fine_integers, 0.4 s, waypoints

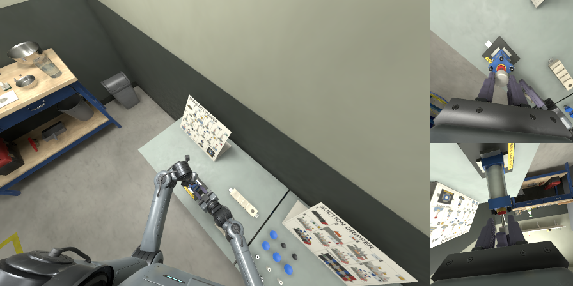R 308 137 188, 47 77 -42, -85 52 0, 30. L 339 190 224, 0 0 -100, 8 -100 0, 30. Base. Head 15 64. Camera 220 16 1032, 42 11 -90, 26 -97 0
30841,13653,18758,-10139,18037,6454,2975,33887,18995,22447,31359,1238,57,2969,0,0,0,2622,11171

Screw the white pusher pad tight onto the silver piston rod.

28819,10437,21247,-10134,18013,6467,2975,33917,19036,21240,31360,1232,60,2116,0,2,0,2638,11173
